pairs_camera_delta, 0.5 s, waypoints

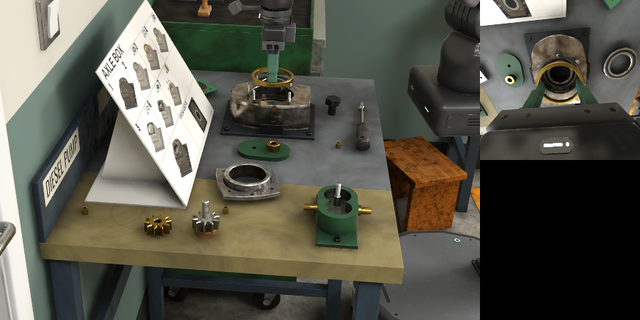R 73 -193 1680, -1 87 49, 9 -48 87, 62. Base. Camera 1608, 2 -88 -48

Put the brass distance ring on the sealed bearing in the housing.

position x=+2 y=+11 z=+6 rotation rx=-0.4 ry=-0.1 rz=+0.0 grip=+10 | base forward=+0 left=+0 turn_left=+0.0
